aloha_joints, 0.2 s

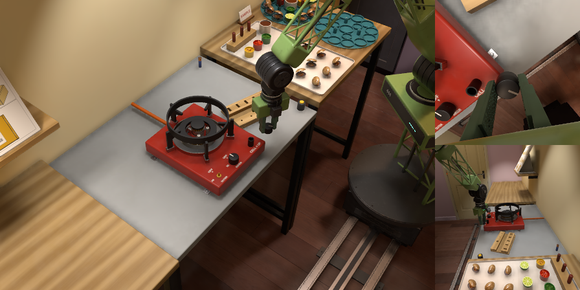R joints -14 32 109 0 38 90, 766 177 911, 0 0 -100, -97 -25 0, 33. Torso joints 545. Base. Camera 1144 1233 1998, -13 -68 -72, -98 19 0
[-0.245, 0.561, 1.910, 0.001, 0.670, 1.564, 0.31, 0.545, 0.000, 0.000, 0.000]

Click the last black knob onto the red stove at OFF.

[-0.252, 0.566, 1.875, 0.001, 0.701, 1.415, 0.23, 0.545, 0.000, 0.000, 0.000]
